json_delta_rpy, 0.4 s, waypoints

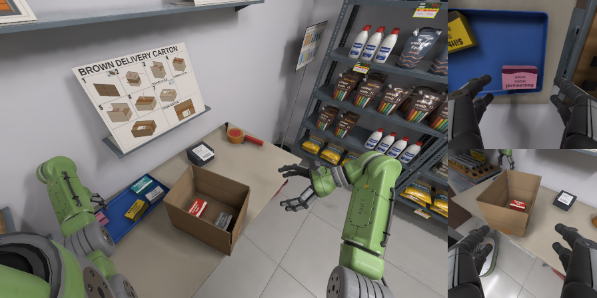R 506 -122 270, 3 79 -61, 99 4 10, 110, tips 18 -63 147, 18 63 147, -18 63 147, -18 -63 146. L 358 622 92, -11 5 -99, -89 44 12, 104, tips 18 60 146, 18 -60 146, -18 -60 147, -18 60 147. Base. Camera 115 16 784, 72 14 -68, 19 -98 0

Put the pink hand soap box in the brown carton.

{"right": {"position": {"x": -0.1, "y": 0.9, "z": 0.1}, "grip": 0.86, "thumb": {"thumb_x": 0.1, "thumb_y": -0.4, "thumb_z": -0.8}, "index": {"index_x": 0.0, "index_y": 0.2, "index_z": -0.1}, "middle": {"middle_x": 0.0, "middle_y": -0.4, "middle_z": -0.7}, "ring": {"ring_x": 0.0, "ring_y": 0.6, "ring_z": 0.1}}, "left": {"position": {"x": 0.4, "y": -1.1, "z": -61.0}, "rotation": {"roll": -0.1, "pitch": 0.0, "yaw": 0.0}, "thumb": {"thumb_x": 0.0, "thumb_y": 0.1, "thumb_z": 0.0}, "index": {"index_x": 0.0, "index_y": -0.3, "index_z": -0.1}, "middle": {"middle_x": 0.0, "middle_y": -0.1, "middle_z": -0.1}, "ring": {"ring_x": 0.0, "ring_y": 0.1, "ring_z": -0.1}}, "base": {"forward": 0.0, "left": -0.1, "turn_left": 0.0}}
